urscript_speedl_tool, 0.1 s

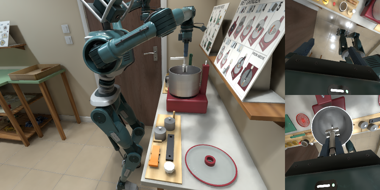R 237 201 879, 0 100 0, -21 0 -98, 17. L 29 88 1254, 0 100 0, -8 0 -100, 110. Base. Camera 551, -3 45 89, 100 7 0

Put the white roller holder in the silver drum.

speedl(in_tool([0.000, 0.001, 0.103, 0.00, 0.00, 0.00]), a=5) # right
rq_move(255) # right
speedl(in_tool([0.000, 0.000, 0.000, 0.00, 0.00, 0.00]), a=5) # left
rq_move(0) # left
set_base([0.000, 0.000, 0.00])
